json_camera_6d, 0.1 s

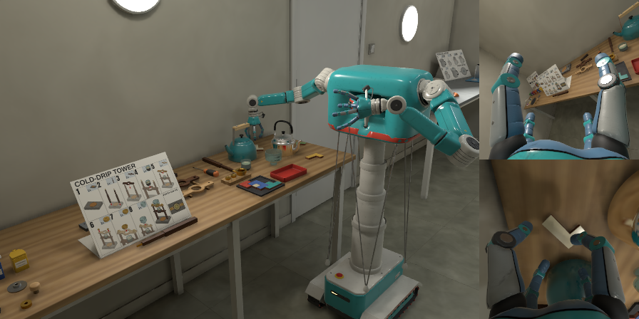R 91 -144 2544, 7 93 36, 1 36 -93, 102, tips 0 -58 123, 31 0 123, 0 57 123, -31 0 123. L 382 -193 1626, -92 4 38, 34 -34 87, 126, tips 0 73 123, 73 0 123, 0 -73 123, -73 0 123. Base. Camera 864, -4 -93 -36
{"right": {"position": [0.091, -0.144, 2.544], "rotation": [0.998, -0.067, -0.012, 0.013, 0.359, -0.933], "gripper": 0.102, "thumb": [0.000, -0.058, 0.123], "index": [0.031, 0.000, 0.123], "middle": [0.000, 0.057, 0.123], "ring": [-0.031, 0.000, 0.123]}, "left": {"position": [0.382, -0.193, 1.626], "rotation": [-0.167, -0.939, -0.301, 0.344, -0.341, 0.875], "gripper": 0.126, "thumb": [0.000, 0.073, 0.123], "index": [0.073, 0.000, 0.123], "middle": [0.000, -0.073, 0.123], "ring": [-0.073, 0.000, 0.123]}, "base": [0.000, 0.000, 0.000]}

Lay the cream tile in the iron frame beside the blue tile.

{"right": {"position": [0.091, -0.144, 2.544], "rotation": [0.998, -0.067, -0.012, 0.013, 0.359, -0.933], "gripper": 0.102, "thumb": [0.000, -0.059, 0.123], "index": [0.028, 0.000, 0.123], "middle": [0.000, 0.057, 0.123], "ring": [-0.028, 0.000, 0.123]}, "left": {"position": [0.382, -0.193, 1.626], "rotation": [-0.166, -0.939, -0.301, 0.344, -0.341, 0.875], "gripper": 0.126, "thumb": [0.000, 0.073, 0.123], "index": [0.073, 0.000, 0.123], "middle": [0.000, -0.073, 0.123], "ring": [-0.073, 0.000, 0.123]}, "base": [0.000, 0.000, 0.000]}
